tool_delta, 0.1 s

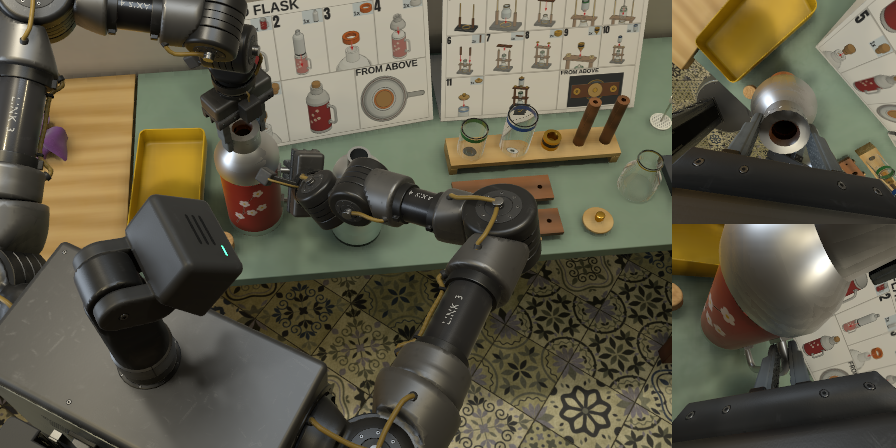R -87 1175 839, -33 61 72, 9 -73 67, 13. L -160 1067 839, 1 100 0, 75 0 66, 58. Base. Camera 1320, 0 85 52, 100 0 0

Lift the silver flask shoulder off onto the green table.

R499500499500500499487 L502499498501501439490 B500500500
